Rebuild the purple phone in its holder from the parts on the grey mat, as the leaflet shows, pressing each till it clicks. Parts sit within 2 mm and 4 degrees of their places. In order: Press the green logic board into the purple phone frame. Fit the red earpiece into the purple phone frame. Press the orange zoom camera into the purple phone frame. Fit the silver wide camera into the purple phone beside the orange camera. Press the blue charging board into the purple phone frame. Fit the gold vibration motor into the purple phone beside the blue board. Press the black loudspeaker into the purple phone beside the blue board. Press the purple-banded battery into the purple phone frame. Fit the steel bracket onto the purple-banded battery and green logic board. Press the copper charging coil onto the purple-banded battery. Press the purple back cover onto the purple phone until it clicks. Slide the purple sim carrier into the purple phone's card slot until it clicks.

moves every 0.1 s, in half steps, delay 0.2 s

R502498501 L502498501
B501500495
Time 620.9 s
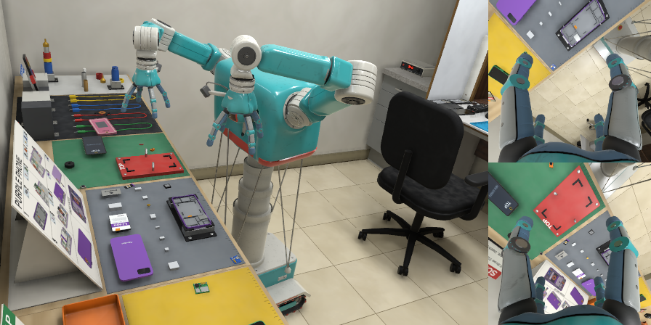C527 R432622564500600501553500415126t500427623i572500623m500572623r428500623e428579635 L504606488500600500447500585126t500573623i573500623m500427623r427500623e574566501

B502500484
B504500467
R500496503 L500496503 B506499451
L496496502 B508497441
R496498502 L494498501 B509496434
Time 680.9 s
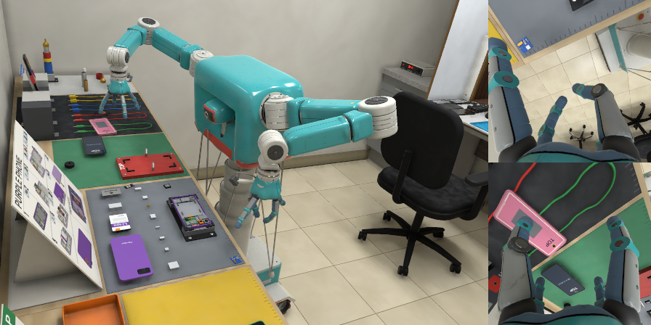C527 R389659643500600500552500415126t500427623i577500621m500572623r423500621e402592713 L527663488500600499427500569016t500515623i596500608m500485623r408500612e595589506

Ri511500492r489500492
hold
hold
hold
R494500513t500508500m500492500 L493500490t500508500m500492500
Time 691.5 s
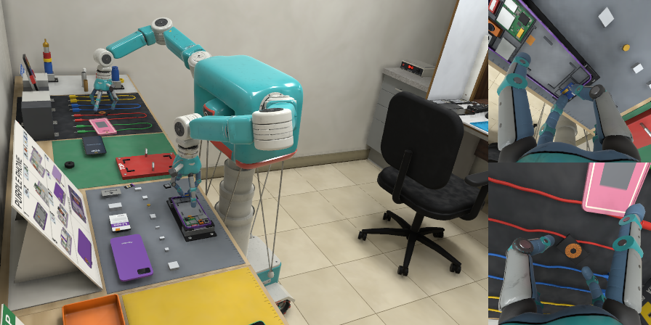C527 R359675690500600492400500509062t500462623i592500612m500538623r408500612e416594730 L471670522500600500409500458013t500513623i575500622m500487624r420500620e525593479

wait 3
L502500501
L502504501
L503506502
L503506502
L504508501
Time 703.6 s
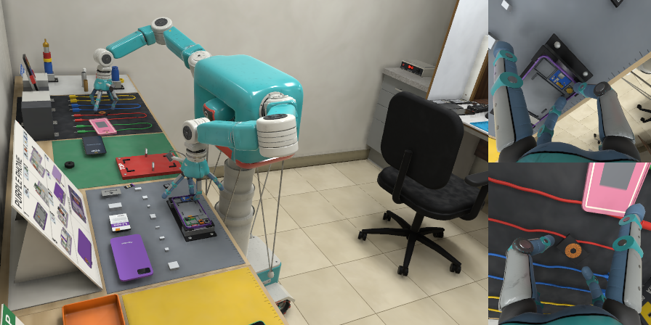C527 R359675690500600492400500509062t500462623i592500612m500538623r408500612e416594730 L477672524500600499458501591024t500519623i594500610m500482623r407500611e529596478

L453470553500494500500
L437482568502492501500i503500497r499500499
L433492575502490501500i503500497
L435498571500490500500e398506543
L443506563500492500500e417502542
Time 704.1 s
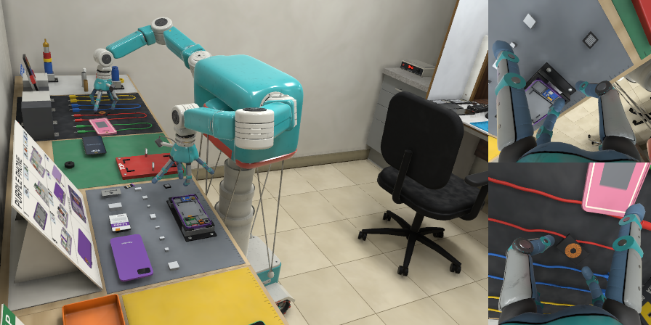C527 R359675690500600493400500509062t500462623i592500612m500538623r408500612e416594730 L464666538500600500453500588027t500521623i593500611m500480623r404500609e509596483

L452514554500494503500e430514541
L465522539e450522529
L478528524e467524519
L491530513500500500500e479520512
L497522505
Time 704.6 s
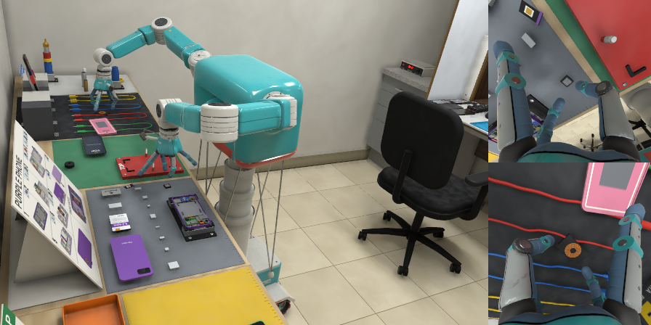C527 R359675690500600492400500509062t500462623i592500612m500538623r408500612e416594730 L452671550500600500449500586027t500521623i593500612m500480623r404500608e492599492

L502512501
L503504500
hold
hold
L502498501
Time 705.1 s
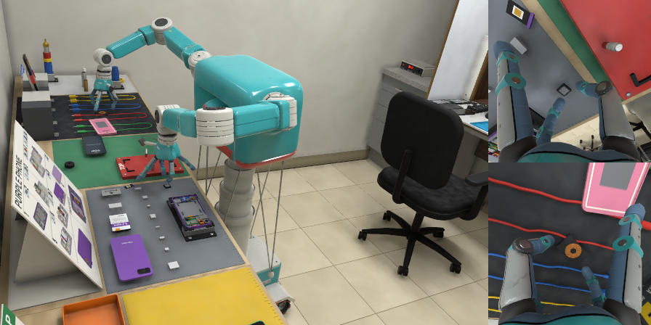C527 R359675690500600492400500509062t500462623i592500612m500538623r408500612e416594730 L452675551500600500449500586027t500521623i593500612m500480623r404500608e491601493

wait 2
L501500498
L502502497
L503506495
L505508493
L505506493
L503506495
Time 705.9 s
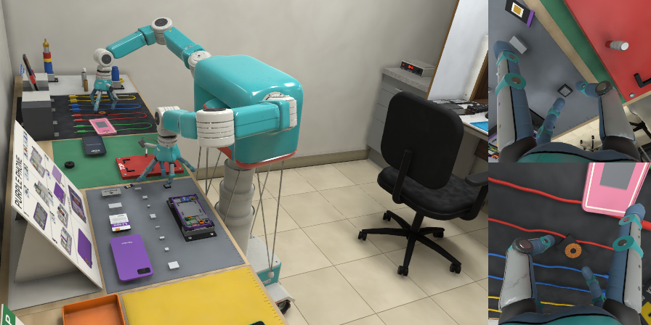C527 R359675690500600492400500509062t500462623i592500612m500538623r408500612e416594730 L452677550500600500449500586027t500521623i593500612m500480623r404500608e491602492

L503506495500498500500
L505506493
L505506493
L503506495
L504506498
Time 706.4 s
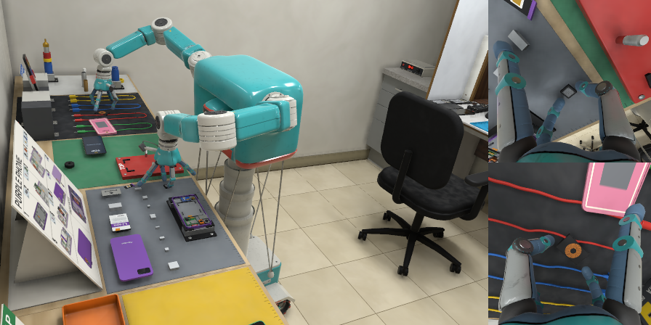C527 R359675690500600492400500509062t500462623i592500612m500538623r408500612e416594730 L453679548500600500448500585027t500521623i593500612m500480623r404500608e492604491

L506506499
L507504500
L502498501
Lt500499500
Lm500499500
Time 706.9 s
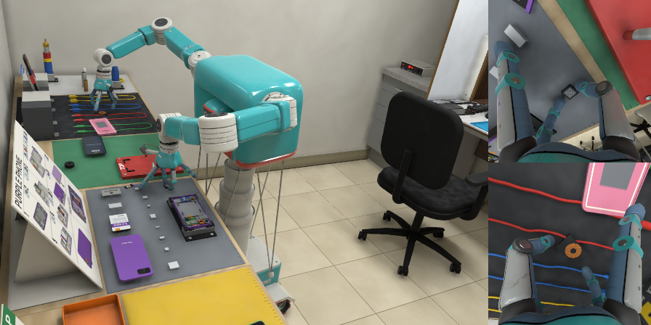C527 R359675690500600492400500509062t500462623i592500612m500538623r408500612e416594730 L454680548500600500448500585027t500521623i593500612m500480623r404500608e493605491

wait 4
L502496501
L502494501t500501500
hold
hold
L500496500
hold
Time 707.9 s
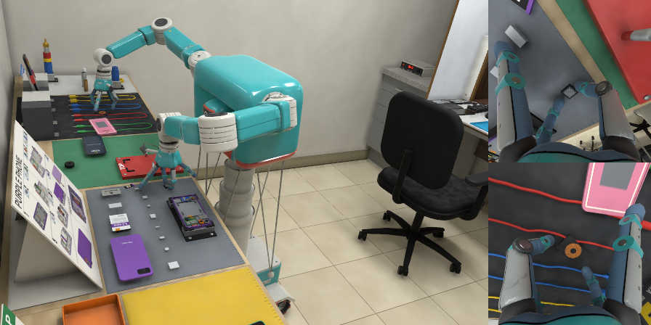C527 R359675690500600492400500509062t500462623i592500612m500538623r408500612e416594730 L454680548500600500448500585028t500521623i593500612m500480623r404500608e493604491

Lt500496500m500504500
L502498501t500495500
Lt500495500m500505500
Lt500495500m500505500
Lt500495500m500505500
Lt500495500m500505500
Lt500495500m500505500
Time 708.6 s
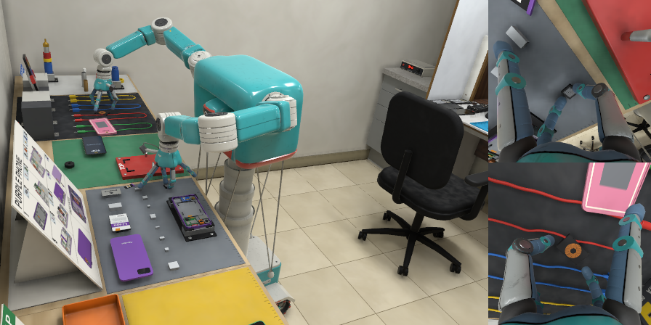C527 R359675690500600492400500509062t500462623i592500612m500538623r408500612e416594730 L454680548500600500448500585015t500514623i593500612m500485623r404500608e493604491

Lt500498499m500503499
Lt500494497i502500498m500510495r502500502
Lt500492496i499500501m500513493r505500504
Lt500492496i496500503m500512494r505500504
Li496500503r505500504
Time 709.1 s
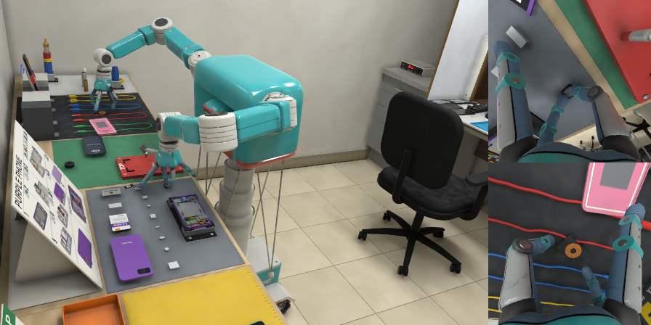C527 R359675690500600492400500509062t500462623i592500612m500538623r408500612e416594730 L454680548500600500448500585007t500510623i592500612m500489623r405500609e493604491

Li496500503r505500504
Li495500503r505500504
Lr506500504
L502498501i497500502r506500504
L502488501i496500503r506500503
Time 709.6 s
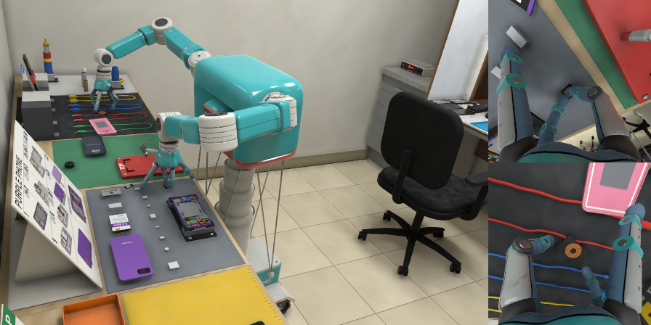C527 R359675690500600492400500509062t500462623i592500612m500538623r408500612e416594730 L454680548500600500448500585007t500510623i585500617m500489623r412500615e493604491

L501472498i496500502r506500503
L504452491500502500500i498500501r506500503
L509442480500506500500i502500499r505500503
L520446455500510500500
L530458433500512500500
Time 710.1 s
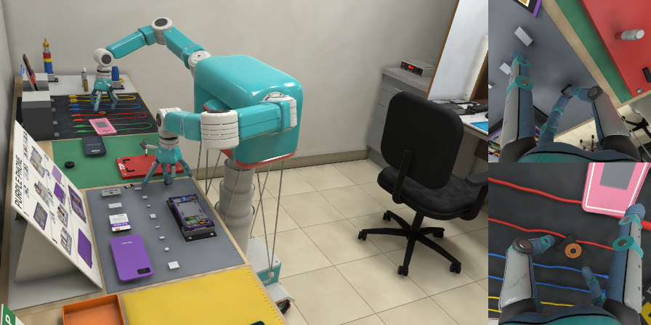C527 R359675690500600492400500509062t500462623i592500612m500538623r408500612e416594730 L454673547500600500449500586007t500510623i579500621m500489623r421500620e496599489

L534476424500510500500
L533490425500510500500
L528498432500508500500
L526502442
L521506453498502499500e541494490
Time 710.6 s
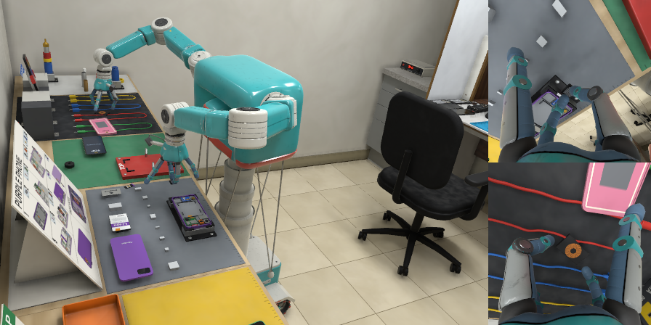C527 R359675690500600492400500509062t500462623i592500612m500538623r408500612e416594730 L462666529500600500457500590007t500510623i584500619m500489623r424500622e516596481

L514508466
L509510480
L506512492
hold
L500500500
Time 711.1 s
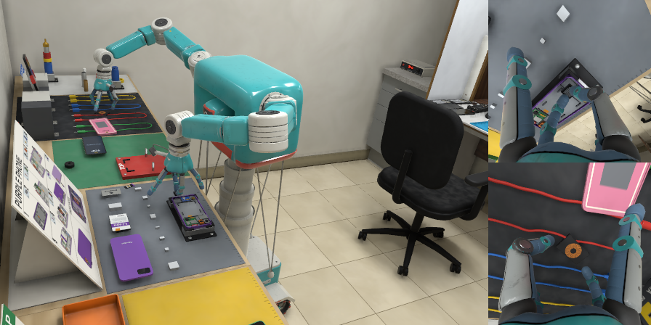C527 R359675690500600492400500509062t500462623i592500612m500538623r408500612e416594730 L466669519500600500459500591007t500510623i584500618m500489623r424500622e523596479

hold
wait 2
L502498501
L502502501502500501500
L500506500
L500506500
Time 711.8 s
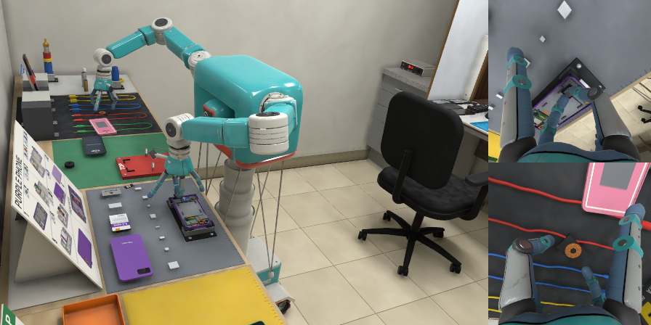C527 R359675690500600492400500509062t500462623i592500612m500538623r408500612e416594730 L466670519500600500459500591007t500510623i584500618m500489623r424500622e523596479

L500508500
L502508501
L502508501
L502508501
L500510500
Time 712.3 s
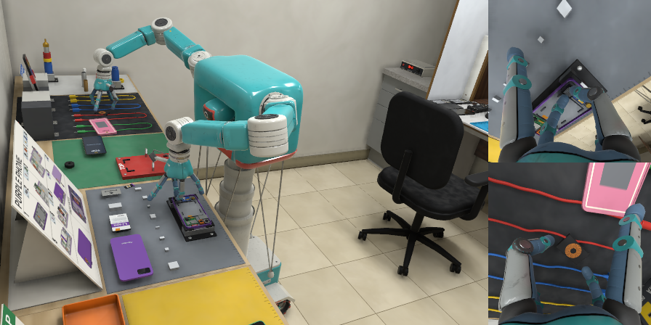C527 R359675690500600492400500509062t500462623i592500612m500538623r408500612e416594730 L466672519500600501459499591007t500510623i584500618m500489623r424500622e523598479

L500510500499500502500
L500512500
L500514500
L500520500
L500524500
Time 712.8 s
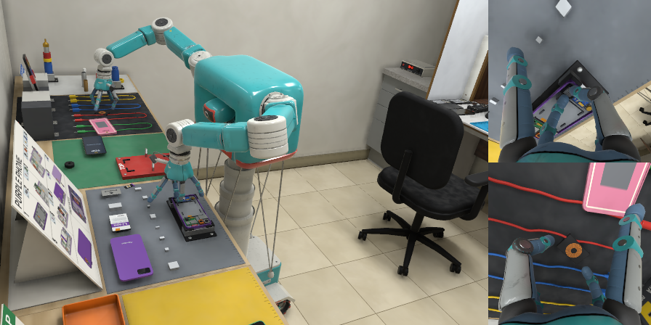C527 R359675690500600492400500509062t500462623i592500612m500538623r408500612e416594730 L466674519499600500459500591007t500509623i584500618m500489623r424500622e523599479

L498498499500500500500
L501498498501500498500
L500500500
hold
hold
hold
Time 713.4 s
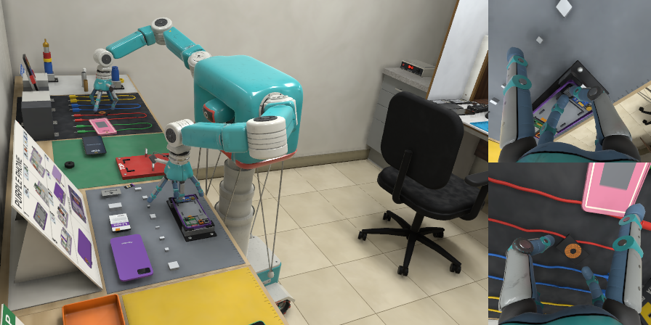C527 R359675690500600492400500509062t500462623i592500612m500538623r408500612e416594730 L466674519499600500459500591007t500509623i584500618m500489623r424500622e523599479

L502498501r501500500
Lt500498498i503500498m500506496r497500498
L502496501t500512500i507500495m500491499r489500494
L502494501t500522500i510500492m500478500r485500491
L500484500t500524501m500476501r486500491
L497476498500498500500t500518501i506500495m500482501r489500492
L483470486500488500500t500508500i505500495r493500494
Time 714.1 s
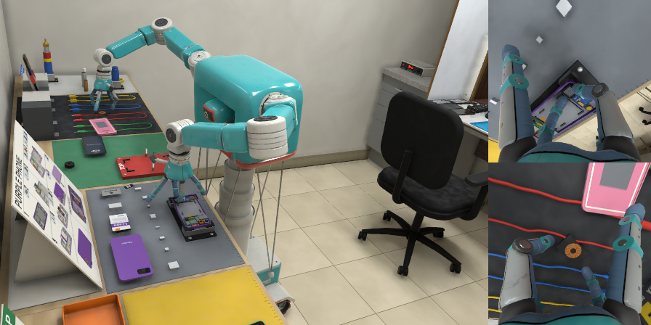C527 R359675690500600492400500509062t500462623i592500612m500538623r408500612e416594730 L466673519500600500459500591033t500524623i589500614m500478623r413500616e523598479

L470468476500476500500t500502500
L460476470500460500500i506500495
L457486467500444500500r497500497
L457492467500436500500i503500497r497500497
L459494468500432500500i502500498e475498507
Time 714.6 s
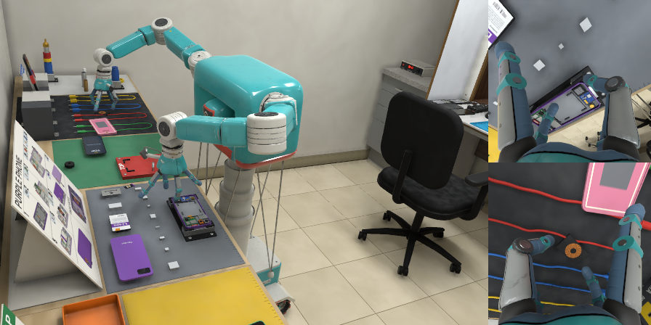C527 R359675690500600492400500509062t500462623i592500612m500538623r408500612e416594730 L459667513500600500439500579057t500536623i593500611m500465623r407500611e520597479

L460496470500432500500e471496509
L462498471500430500500i501500499
L462498471500430500500
L462500471500432500500
L459498471500434500500
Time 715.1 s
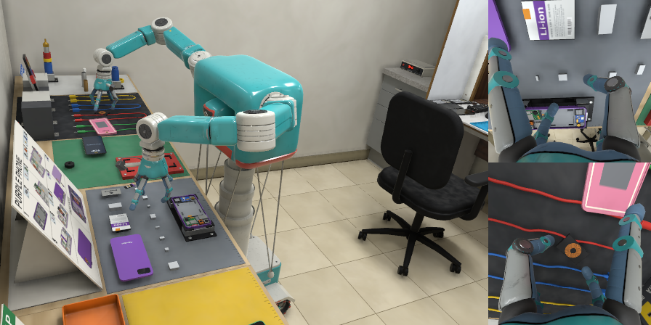C527 R359675690500600492400500509062t500462623i592500612m500538623r408500612e416594730 L447666505500600501404500527057t500536623i596500608m500465623r407500612e514597481

L460498470499436502500
L461498468497442500500
L460500470500452500500
L457504467500468500500
L457510467500484500500
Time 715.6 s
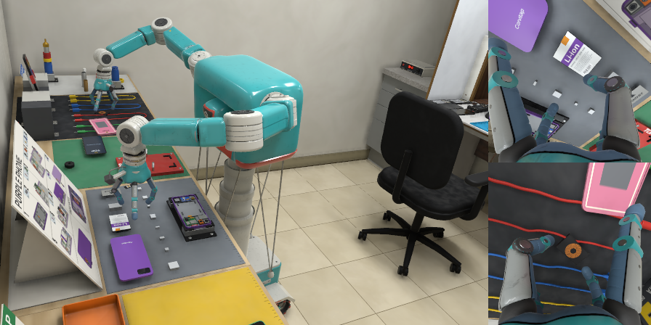C527 R359675690500600492400500509062t500462623i592500612m500538623r408500612e416594730 L436666496500600500405501469057t500536623i596500608m500465623r407500612e506599484

L465518473499494502500
L477524481
L490522490
L497516498
hold
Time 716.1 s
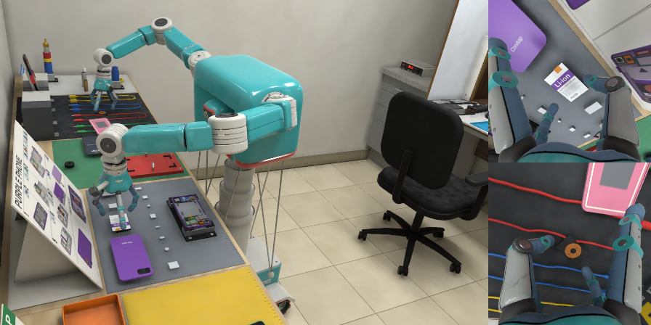C527 R359675690500600492400500509062t500462623i592500612m500538623r408500612e416594730 L427672489500600501409500458057t500536623i596500608m500465623r407500612e498604487

L502500501
hold
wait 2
L508502503
L513508506
L513514506498502499500
